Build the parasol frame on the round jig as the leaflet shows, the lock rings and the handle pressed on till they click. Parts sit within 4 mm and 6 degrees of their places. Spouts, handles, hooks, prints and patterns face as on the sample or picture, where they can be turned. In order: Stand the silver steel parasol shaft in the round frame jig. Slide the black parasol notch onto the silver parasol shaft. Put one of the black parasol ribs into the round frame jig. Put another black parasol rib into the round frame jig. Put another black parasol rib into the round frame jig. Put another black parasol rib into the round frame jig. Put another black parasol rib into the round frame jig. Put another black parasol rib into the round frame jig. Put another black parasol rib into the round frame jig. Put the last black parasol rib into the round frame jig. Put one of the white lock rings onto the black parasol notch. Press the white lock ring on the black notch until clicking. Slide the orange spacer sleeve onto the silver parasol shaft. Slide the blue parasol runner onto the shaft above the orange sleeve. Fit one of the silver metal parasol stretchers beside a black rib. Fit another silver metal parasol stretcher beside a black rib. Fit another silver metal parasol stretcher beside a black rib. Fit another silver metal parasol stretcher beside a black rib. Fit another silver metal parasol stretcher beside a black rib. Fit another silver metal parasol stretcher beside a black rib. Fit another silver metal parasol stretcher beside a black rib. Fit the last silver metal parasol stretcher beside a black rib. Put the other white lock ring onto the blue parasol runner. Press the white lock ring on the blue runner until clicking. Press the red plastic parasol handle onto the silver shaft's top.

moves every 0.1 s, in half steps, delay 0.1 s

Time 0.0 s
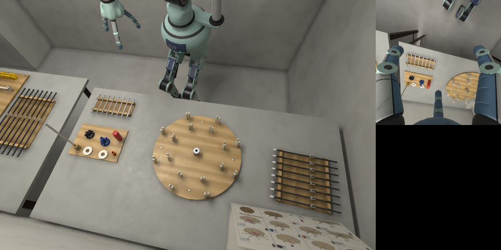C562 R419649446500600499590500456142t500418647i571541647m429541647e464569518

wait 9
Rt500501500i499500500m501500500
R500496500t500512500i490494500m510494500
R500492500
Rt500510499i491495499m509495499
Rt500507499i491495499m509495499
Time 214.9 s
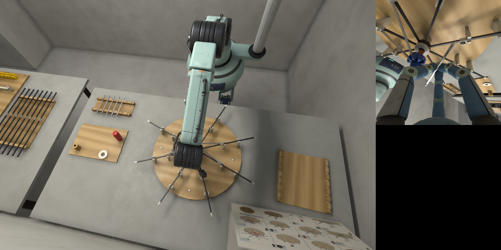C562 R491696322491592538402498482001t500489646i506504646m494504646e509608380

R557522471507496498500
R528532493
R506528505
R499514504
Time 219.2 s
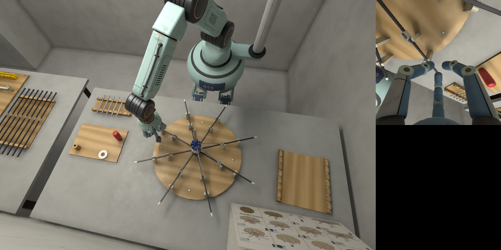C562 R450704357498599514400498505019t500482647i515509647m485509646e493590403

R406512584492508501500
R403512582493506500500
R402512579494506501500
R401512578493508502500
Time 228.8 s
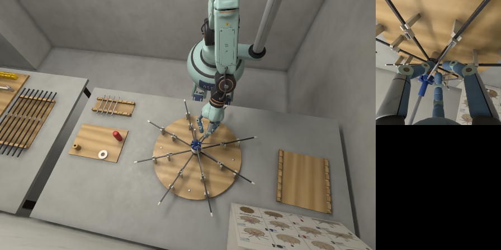C562 R509702351474588460582499443020t500482646i515509646m485509647e522574421

R461482525502538484500
R432504527500558477500
R417516527498568476500
R413518529498572476500
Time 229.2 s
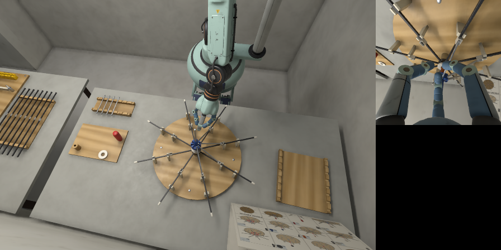C562 R501698357474591467563490423020t500482646i515509646m485509647e520571428

R411516531497574478500
R412514534496574479500
R408512536494574481500
R407512537496574482500
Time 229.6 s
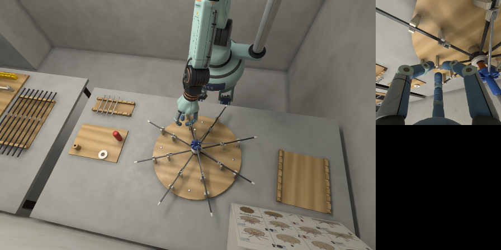C562 R485702363475594478519482403020t500482646i515509646m485509647e516573425

R408510538498572483500
R407510540496572485500
R404510540495570486500
R401512541497570488500
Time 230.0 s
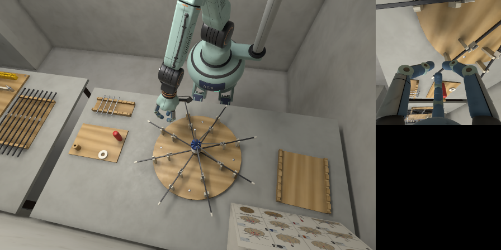C562 R462705373480597488456480412020t500482646i515509646m485509647e508575421

R396510542498568489500
R396510542498566489500
R395510543498564489500
R391510545499562492500
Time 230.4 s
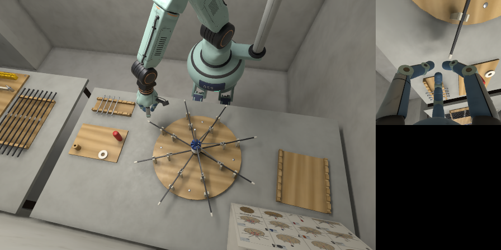C562 R440707382486599495417485446020t500482646i515509646m485509647e495580419

R389510544500556493500
R386510544499552492500
R385510546499548492500
R385514546500544493500
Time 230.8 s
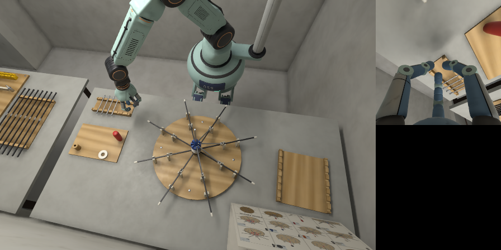C562 R416709392493600499401493487020t500482646i515509646m485509647e478588419

R394524540499538494500
R412532534499530494500
R447538520500516497500
R478540509500506500500
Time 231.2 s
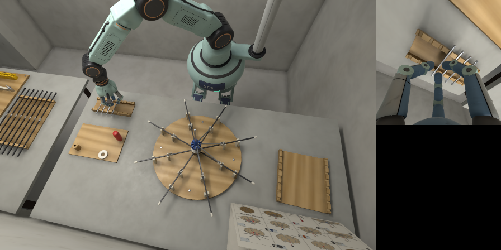C562 R393714401499600500401499516020t500482646i515509646m485509647e461600421

R497526500
R501510498
hold
hold
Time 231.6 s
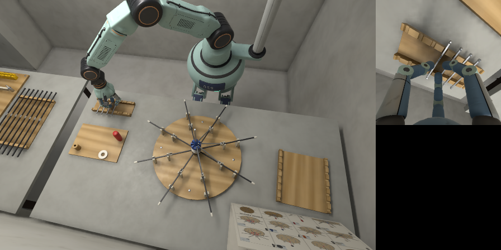C562 R390719402499600500402499519020t500482646i515509646m485509647e457605421

hold
R500506500
R500512500
R500520500
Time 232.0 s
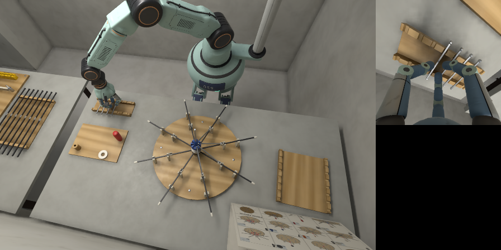C562 R390720402499600500402499519020t500482646i515509646m485509647e457605421

R500526500
R500522500
R500514500
R500508500
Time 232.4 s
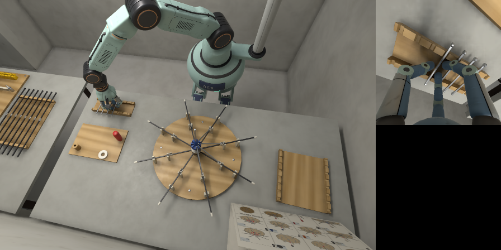C562 R390725402499600500402499519020t500482646i515509646m485509647e456607420

hold
hold
Rt500505500i497498501m504498500
hold
Rt500505500i496498500m504498500
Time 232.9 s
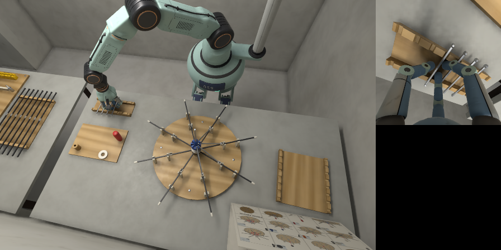C562 R390726402499600500402499519016t500484647i514508647m486508647e455608420

Rt500505500i495497500m505497500
Rt500505500i495497500
Rt500499500i495497500m505497500
Rt500499499i494497499m500500499
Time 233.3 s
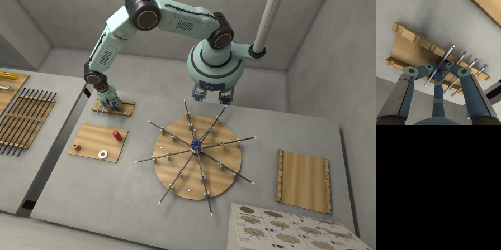C562 R390725402499600500402499519007t500489647i510506647m490506647e455608420

Rt500503499i498498499m502498499
Rt500508497i496497497m504497497
Rt500511496i493495495m509494495
R500496500t500511495i491493494m511493494
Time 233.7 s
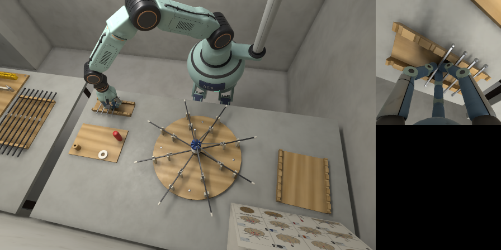C562 R390726402499600500402499519004t500488647i507505647m492505647e455608420

R500476500m509493494
R503454500i492492494
R512438491m508492495
R524434478503502500500
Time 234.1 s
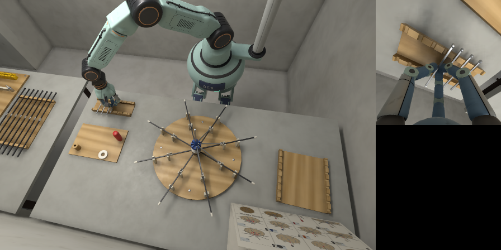C562 R391719402499600499402499519002t500490647i506505646m494505646e457605421

R552444451508506496500
R579462429510510493500
R593476417510512493500
R598480414512512494500
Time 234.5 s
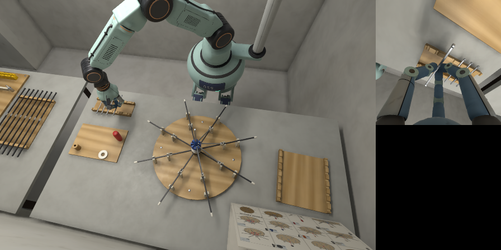C562 R401709393501600504403500523002t500489647i506505646m494505646e467598417

R597484415512510494500
R597484415512510491500
R594484416512512491500m507492495
R594484416512512494500
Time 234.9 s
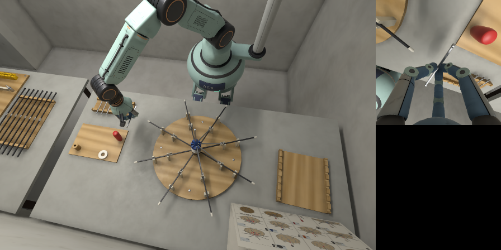C562 R425704372507599514405503532002t500489647i506505646m494505646e477595408

R595486414512510494500i493492495
R598486414512510494500i490493494m510494494
R598484414512512494500
R597484415512512494500
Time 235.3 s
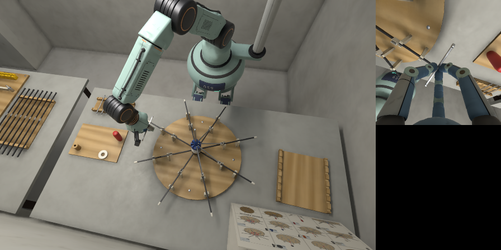C562 R446701353512597522408503540002t500489647i506505646m494505646e485597399

R597486415512510494500
R594486416512510494500
R595486414512512494500
R597488415512512494500
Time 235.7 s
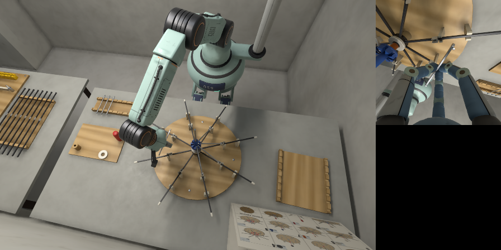C562 R468697334518594530412502547002t500489647i506505646m494505646e492605389

R587498428511510496500
R575510444508508496500i490493493m509493494
R551526473505504496500
R524534498
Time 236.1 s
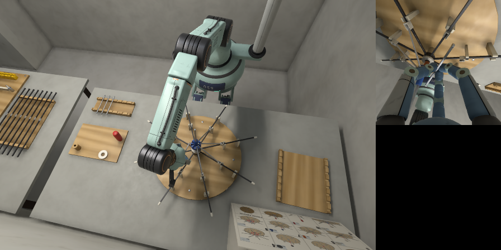C562 R486698320523590536415500553001t500489647i506505646m494505646e498617378

R508524506
hold
R500502500
hold
hold
